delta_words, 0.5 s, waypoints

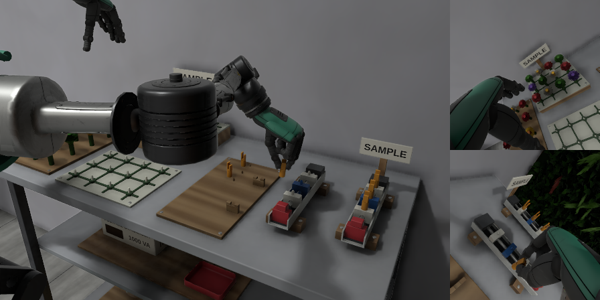R 123 401 770, 0 100 1, 97 0 -23, 0, tips 16 37 124, 17 57 126, 6 45 63, -10 42 56, -22 42 51. L -292 178 985, 0 100 0, -45 0 -89, 96, tips 15 12 123, 21 -106 124, 4 -106 125, -13 -107 122, -28 -104 102. Base. Camera 514, 0 43 90, 100 1 0

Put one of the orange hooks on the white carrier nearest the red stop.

R right 18 down 3 near 36 cw 16 open 1t502513495i502486495r500502499l501499500 L right 0 B500500500
